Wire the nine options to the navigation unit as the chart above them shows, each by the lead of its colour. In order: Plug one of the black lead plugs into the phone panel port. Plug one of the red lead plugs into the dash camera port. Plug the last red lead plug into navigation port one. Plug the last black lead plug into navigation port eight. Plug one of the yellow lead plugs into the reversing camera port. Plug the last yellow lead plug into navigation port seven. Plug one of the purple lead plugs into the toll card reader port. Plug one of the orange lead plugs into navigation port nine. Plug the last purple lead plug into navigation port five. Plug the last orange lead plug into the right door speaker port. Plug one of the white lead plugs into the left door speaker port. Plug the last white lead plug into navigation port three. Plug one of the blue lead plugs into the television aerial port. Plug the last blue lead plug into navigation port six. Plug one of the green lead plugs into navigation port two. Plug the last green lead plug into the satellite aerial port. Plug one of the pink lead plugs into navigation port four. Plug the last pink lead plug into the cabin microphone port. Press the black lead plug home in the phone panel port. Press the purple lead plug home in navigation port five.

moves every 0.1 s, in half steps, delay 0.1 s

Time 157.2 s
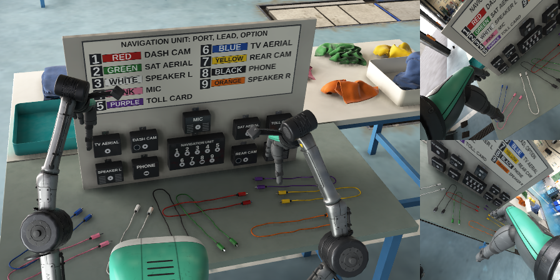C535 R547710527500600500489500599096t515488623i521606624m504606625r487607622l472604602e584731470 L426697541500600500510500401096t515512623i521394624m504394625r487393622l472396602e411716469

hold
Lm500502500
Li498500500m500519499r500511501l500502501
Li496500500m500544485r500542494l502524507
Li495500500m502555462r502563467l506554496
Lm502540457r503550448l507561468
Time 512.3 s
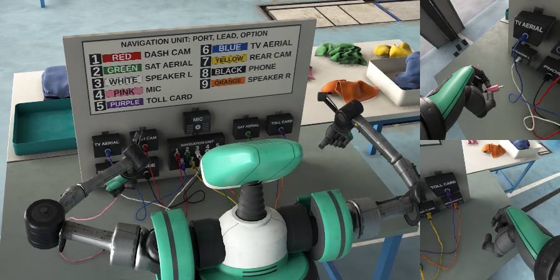C535 R601754610458591500556526578009t518530607i517565608m506543574r490541566l479539560e653737526 L443773576524593530597481484001t517465605i520443607m506455563r489457556l478458551e405727486

L622486533500490494500e549454609
L622488531500490494500e557466607
L622486533500490494500e567468602
L620488530500492494500e575472593
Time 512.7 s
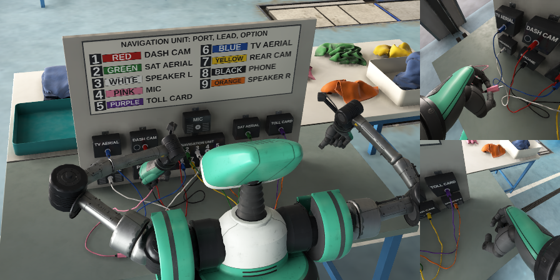C535 R601754610458591500556526578009t518530607i517565608m506543574r490541566l479539560e653737526 L469770583525592531597477491001t517465605i520443607m506455563r489457556l478458551e414718509

L620488532500492494500e583478587
L616480538500488492500e589486580
L610470546501484490500e594484569
L586454561501476486500
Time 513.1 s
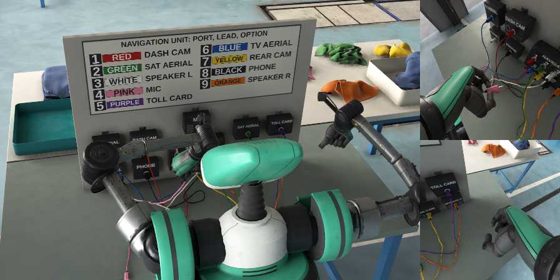C535 R601754610458591500556526578009t518530607i517565608m506543574r490541566l479539560e653737526 L494766590526591533596472500001t517465605i520443607m506455563r489457556l478458551e432712528

L557436574504470483500
L528436585505470481500
L509454587504474484500t505481489i503517490
L493484585504482491500
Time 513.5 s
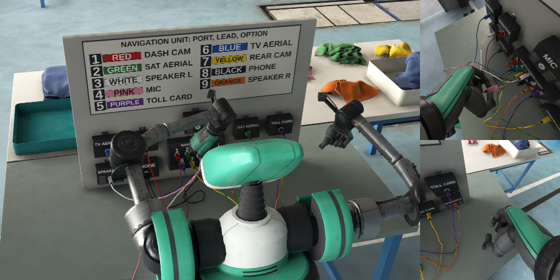C535 R601754610458591500556526578009t518530607i517565608m506543574r490541566l479539560e653737526 L505755607529587540590461518001t517465605i520443607m506455563r489457556l478458551e449710538

L484508579503492495500
L481520567
L482522553
L486514530
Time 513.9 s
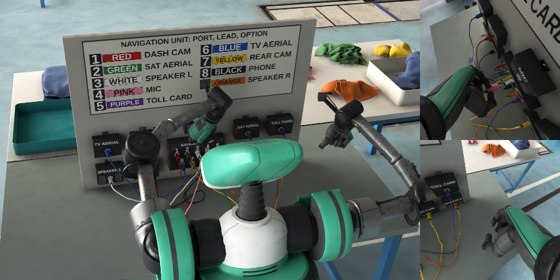C535 R601754610458591500556526578009t518530607i517565608m506543574r490541566l479539560e653737526 L503756622530586542588458523001t519465606i519443607m506455563r489457556l478458551e458713542

L493504511
Lt503483489i503515491r500500499
Lt503487493i502511494m500500499r500499499l501500499
Lt502492496i501507497r500499498
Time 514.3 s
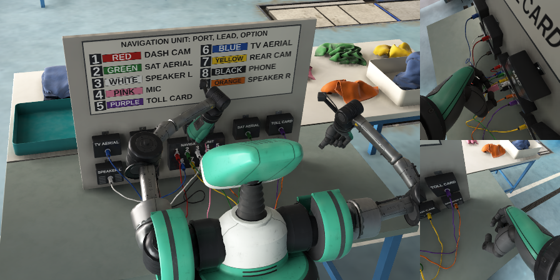C535 R601754610458591500556526579009t518530607i517565608m506543574r490541566l479539560e653737526 L502757625530585543588458523001t519465605i519443607m506455562r490457556l478458551e460714543

Lr500500499
Li501507497
Lm500500501
hold
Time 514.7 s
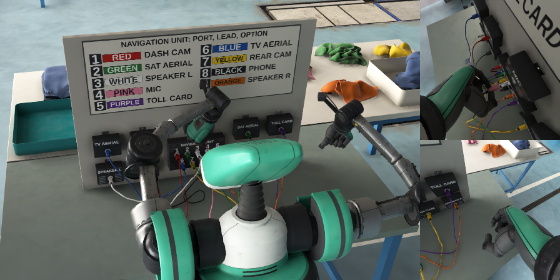C535 R601754610458591500556526578009t518530607i517565608m506543574r490541566l479539560e653737526 L502757625530585543588458523002t520466606i518443608m506455562r490457555l478458550e459714543

hold
hold
hold
hold
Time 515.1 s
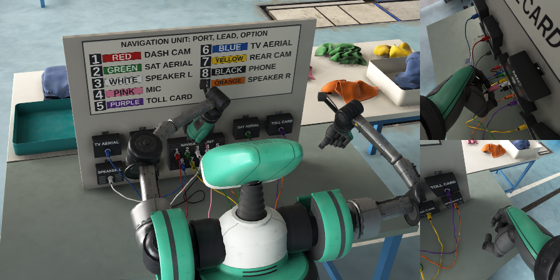C535 R601754610458591500556526578009t518530607i517565608m506543574r490541566l479539560e653737526 L502757625530585543588458523002t520466606i518443608m506455563r490457555l478458550e459714543

hold
hold
hold
hold
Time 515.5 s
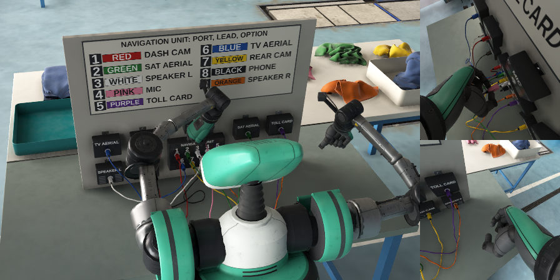C535 R601754610458591500556526578009t518530607i517565608m506543574r490541566l479539560e653737526 L502757625530585543588458523002t520466606i518443608m506455563r490457555l478458550e459714543

hold
hold
hold
hold
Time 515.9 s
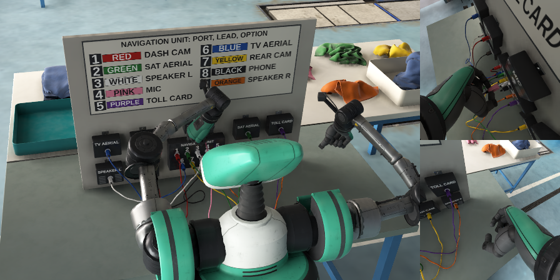C535 R601754610458591500556526578009t518530607i517565608m506543574r490541566l479539560e653737526 L502757625530585543588458523002t520466606i518443608m506455563r490457555l478458550e459714543

hold
hold
Lt500491495l500501501
hold
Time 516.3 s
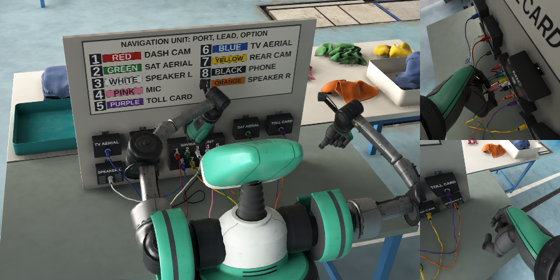C535 R601754610458591500556526578009t518530607i517565608m506543574r490541566l479539560e653737526 L502757625530585543588458523002t520466606i518443608m506455563r490457555l478458550e459714543

hold
hold
hold
hold
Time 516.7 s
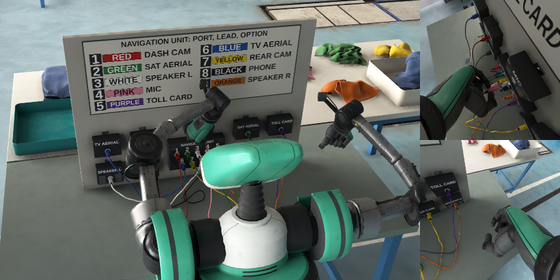C535 R601754610458591500556526578009t518530607i517565608m506543574r490541566l479539560e653737526 L502757625530585543588458523002t519466606i518443608m506455563r490457555l478459551e459714543

hold
hold
hold
hold
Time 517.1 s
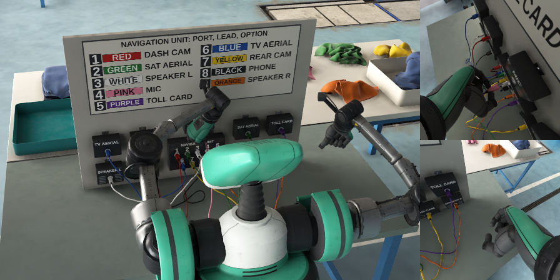C535 R601754610458591500556526578009t518530607i517565608m506543574r490541566l479539560e653737526 L502757625530585543588458523002t519466606i518443608m506455563r490457555l478459551e459714543

L495502513500504500500
L490502524498510500500
L491502529498510500500
L492500523
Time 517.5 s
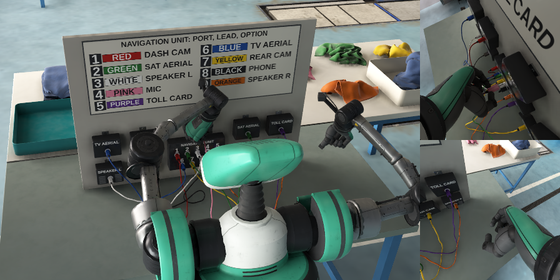C535 R601754610458591500556526578009t518530607i517565608m506543574r490541566l479539560e653737526 L501758627531586541588458520002t519466606i518443608m506455563r490457555l478459551e460715544

L497500514
hold
hold
hold
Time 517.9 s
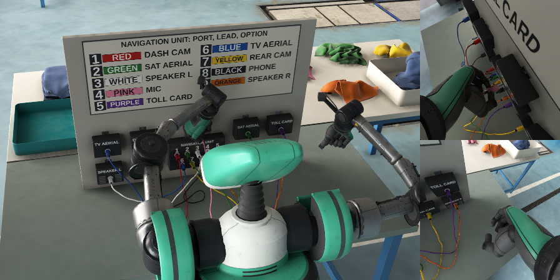C535 R601754610458591500556526578009t518530607i517565608m506543574r490541566l479539560e653737526 L500758630532586540589458518002t519466606i518443608m506455563r490457555l478459551e463716544

hold
hold
hold
hold
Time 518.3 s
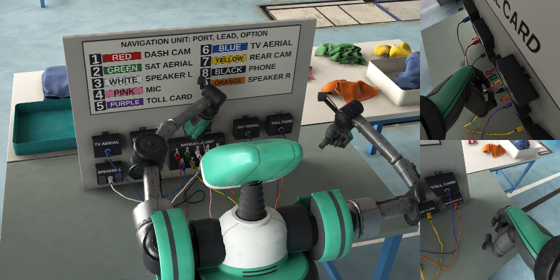C535 R601754610458591500556526578009t518530607i517565608m506543574r490541566l479539560e653737526 L500758630532586540589458518002t519466606i518443608m506455563r490457555l478459551e463716544

hold
hold
hold
hold
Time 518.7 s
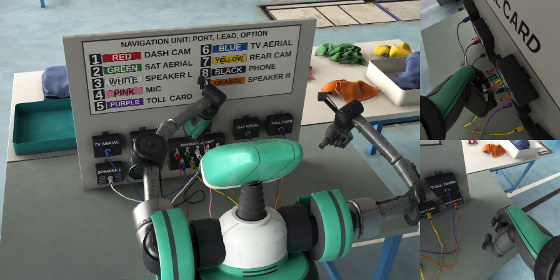C535 R601754610458591500556526578009t518530607i517565608m506543574r490541566l479539560e653737526 L500758630532586540589458518002t519466606i518443608m506455563r490457555l478459551e463716544

hold
Lt500491496i502508496
hold
hold
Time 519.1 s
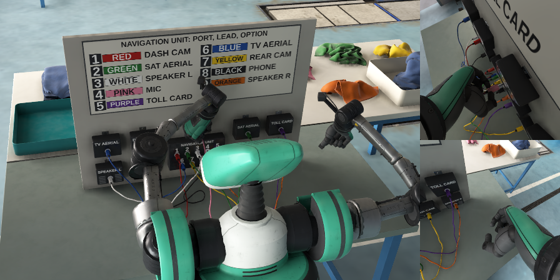C535 R601754610458591500556526578009t518530607i517565608m506543574r490541566l479539560e653737526 L500758630532586540589458518002t519466606i519443608m506455563r490457555l478459551e463716544

L500500500498502500500
L500498502
L499498506498500500500
L496498509498500500500
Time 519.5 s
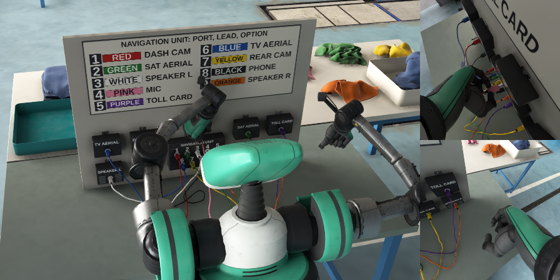C535 R601754610458591500556526578009t518530607i517565608m506543574r490541566l479539560e653737526 L500758631533586539589458518002t518466606i520443608m506455563r490457555l478459551e463716544

L498500510
L498500510t502490494i501509495
L498500514t503488493i501511494
L498500516t503486493i501512493
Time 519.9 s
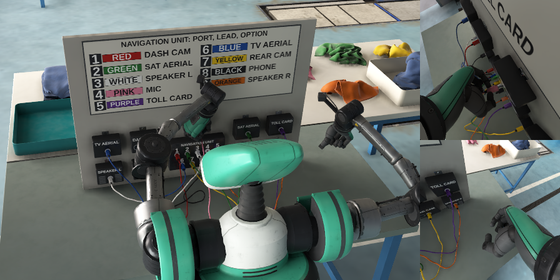C535 R601754610458591500556526579009t518530607i517565608m506543574r490541566l479539560e653737526 L500758632533586538589458518001t516465605i520443608m506455563r490457555l478459551e465716545

L498500514t504485492i502514491
L497500514t505484491i504516490
L497500514t505483490i504518488
L497496514i503518488
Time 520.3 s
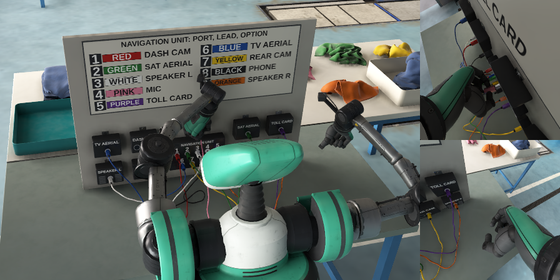C535 R601754610458591500556526579009t518530607i517565608m506543574r490541566l479539560e653737526 L500758633533586538589458518000t516464604i518443608m506455563r490457555l478459551e467717545

L497498514
L496498516
L496498516
L498498514t505484491
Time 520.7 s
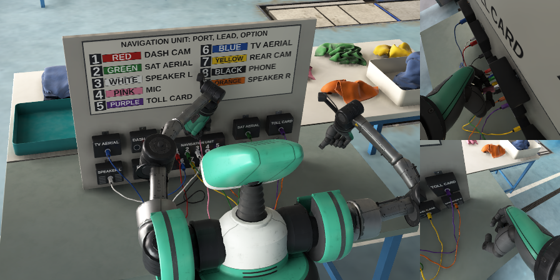C535 R601754610458591500556526579009t518530607i517565608m506543574r490541566l479539560e653737526 L500757634533586539589458518000t515463604i519443608m506455563r490457555l478459551e469717546

hold
L495496511
L497498514t506483491i504520487
L497500514
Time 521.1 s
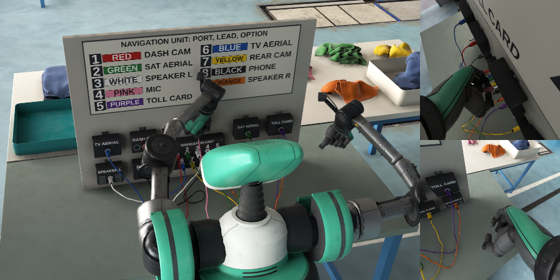C535 R601754609458591500556526579009t518530607i517565608m506543574r490541566l479539560e653737526 L500757635533586539589458518000t513463604i519442608m506455563r490457555l478459551e470717546

L497500514
L497500514
hold
hold
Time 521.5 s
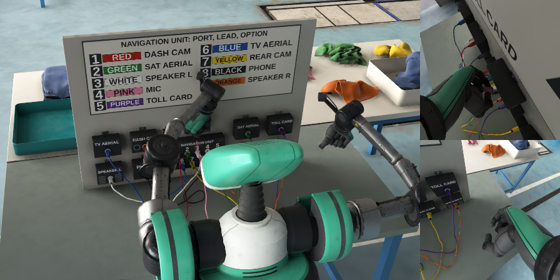C535 R601754609458591500556526579009t518530607i517565608m506543574r490541566l479539560e653737526 L500757636533586539589458518000t511462603i518443608m506454563r490457555l478459551e471718546

hold
hold
hold
hold
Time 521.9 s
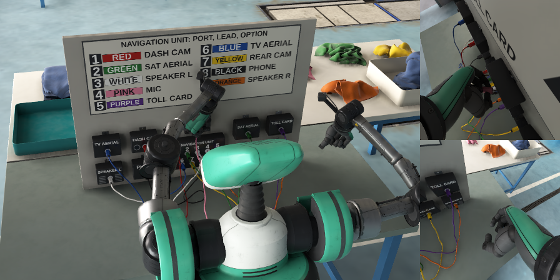C535 R601754610458591500556526579009t518530607i517565608m506543574r490541566l479539560e653737526 L500757636533586539589458518000t511462603i518443608m506454563r490457555l478459551e471718546

hold
hold
hold
hold
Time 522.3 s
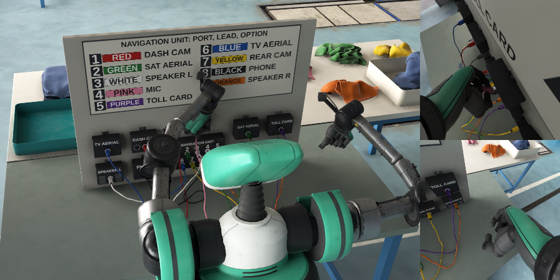C535 R601754610458591500556526579009t518530607i517565608m506543574r490541566l479539560e653737526 L500757636533586539589458518000t511462603i518443608m506454563r490457555l478459551e471718546

hold
hold
hold
hold
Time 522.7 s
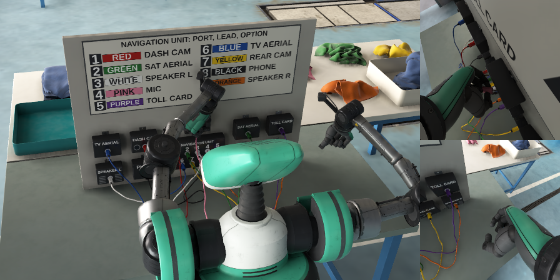C535 R601754610458591500556526579009t518530607i517565608m506543574r490541566l479539560e653737526 L500757636533586539589458518000t511462603i518443608m506454563r490457555l478459551e471718546

hold
L500500502
L501500496t507487494i503515491
L501500496t502495498i501506497
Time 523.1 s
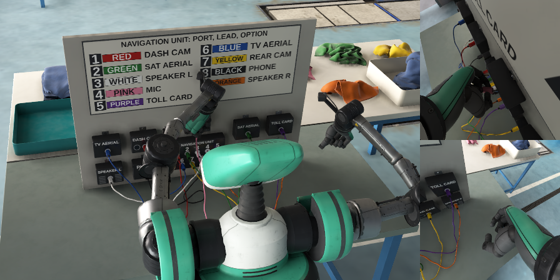C535 R601754610458591500556526579009t518530607i517565608m506543574r490541566l479539560e653737526 L500757636533586539589458518000t511462603i518443608m506454563r490457555l478459551e471717546

Lt499500500i499500500
Lt499501500i499499500
Lt500502500i500499499
Lt500503500i500499499
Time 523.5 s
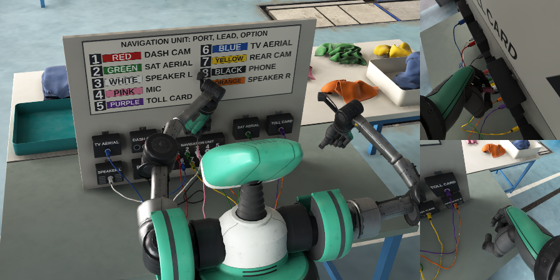C535 R601754610458591500556526578009t518530607i517565608m506543574r490541566l479539560e653737526 L500757636533586539589458518001t510464604i518440609m506454563r490457555l478459551e470717546

Lt501506501i500495499m500501502r500501501l500501501
Lt504507502i499494499m500501505r500503503
Lt506504502i500496500m500500506r500501505l501502505
Lt505501501i500499500m500500506r500501504l501501504
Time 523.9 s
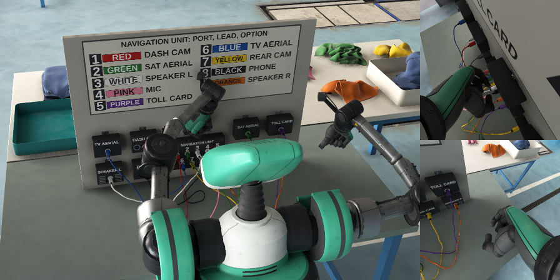C535 R601754610458591500556526578009t518530607i517565608m506543574r490541566l479539560e653737526 L500757635533586539589458518010t512471605i518435608m506456566r490459557l477460552e470717546

L501498496502500500500m500500505r500501507
L504498484508496502500t502500500m500501505r500501505l501500502
L505496470514492501500r500500504
L507496465516492502500l500500502
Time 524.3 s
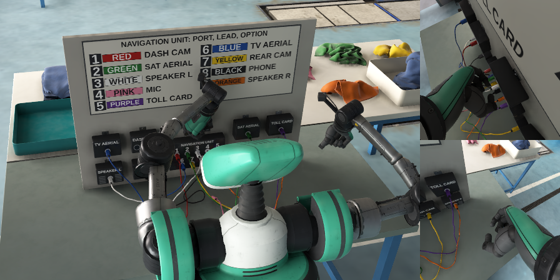C535 R601754610458591500556526578009t518530607i517565608m506543574r490541566l479539560e653737526 L501757634531585542589458518010t517471606i518435608m506456573r490460564l478461556e467716545

L506496467514494501500r500500501l500500502
L505498479r500500501
L502500492502500500500l501500502
hold
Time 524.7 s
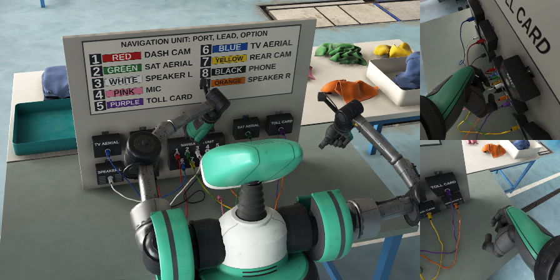C535 R601754610458591500556526579009t518530607i517565608m506543574r490541566l479539560e653737526 L502756628529581550589457518010t517471606i518435608m506456574r490460566l478461558e458714543

hold
hold
hold
hold
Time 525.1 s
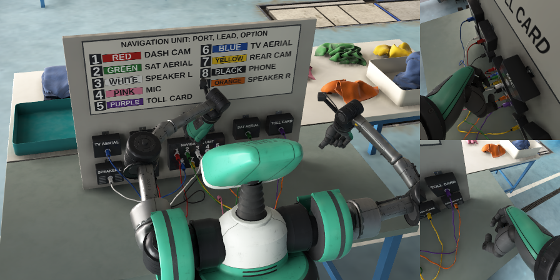C535 R601754610458591500556526578009t518530607i517565608m506543574r490541566l479539560e653737526 L502756628529581550589457518010t517471606i518435608m506456574r490460566l479461559e458714543

hold
hold
hold
hold
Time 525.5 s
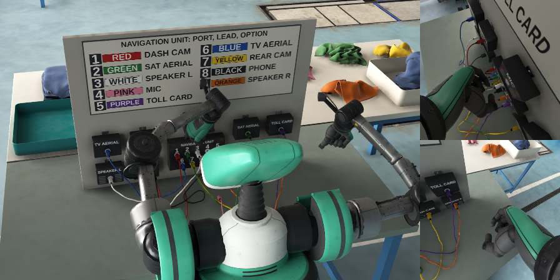C535 R601754610458591500556526578009t518530607i517565608m506543574r490541566l479539560e653737526 L502756628529581550589457518010t517471606i518435608m506456574r490460566l479461559e458714543

hold
hold
hold
hold
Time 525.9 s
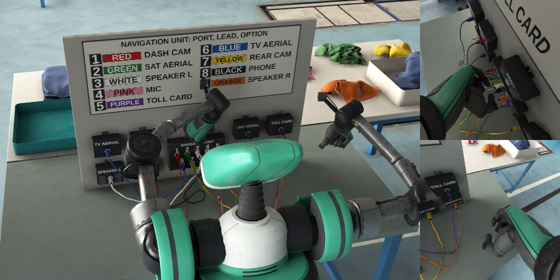C535 R601754610458591500556526578009t518530607i517565608m506543574r490541566l479539560e653737526 L502756628529581550589457518010t517471606i518435608m506456574r490460566l479461559e458714543

hold
hold
hold
hold
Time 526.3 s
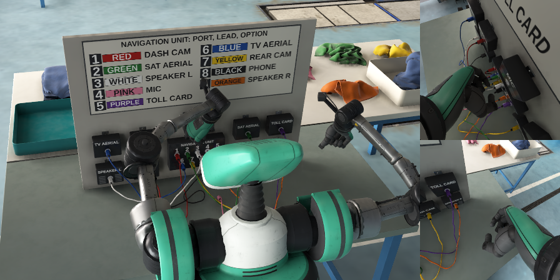C535 R601754610458591500556526578009t518530607i517565608m506543574r490541566l479539560e653737526 L502756628529581550589457518010t517471606i518435608m506456574r490460566l479461559e458714543

hold
hold
hold
hold
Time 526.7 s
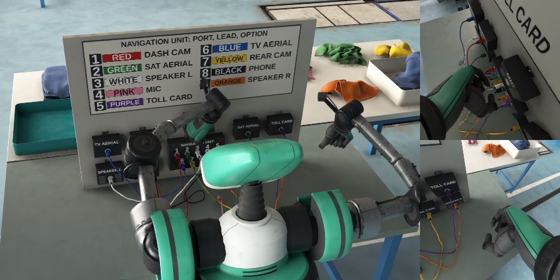C535 R601754610458591500556526578009t518530607i517565608m506543574r490541566l479539560e653737526 L502756628529581550589457518010t517471606i518435608m506456574r490460566l479461559e458714543

hold
hold
hold
hold
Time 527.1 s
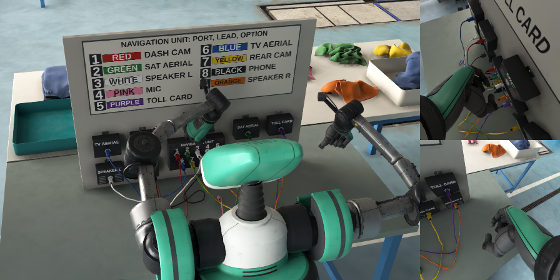C535 R601754610458591500556526578009t518530607i517565608m506543574r490541566l479539560e653737526 L502756628529581550589457518010t517471606i518435608m506456574r490460566l479461559e458714543

hold
hold
hold
hold
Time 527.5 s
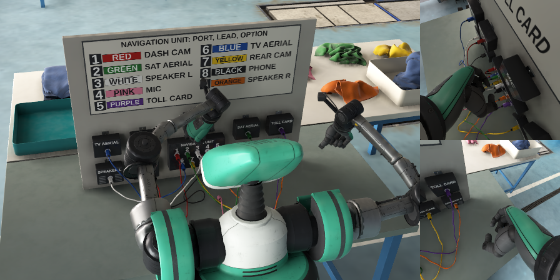C535 R601754610458591500556526578009t518530607i517565608m506543574r490541566l479539560e653737526 L502756628529581550589457518010t517471606i518435608m506456574r490460566l479461559e458714543

hold
hold
hold
hold
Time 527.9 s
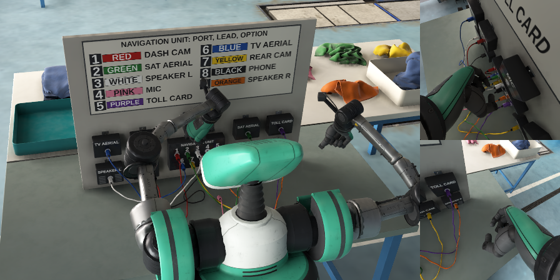C535 R601754610458591500556526578009t518530607i517565608m506543574r490541566l479539560e653737526 L502756628529581550589457518010t517471606i518435608m506456574r490460566l479461559e458714543

hold
hold
hold
hold
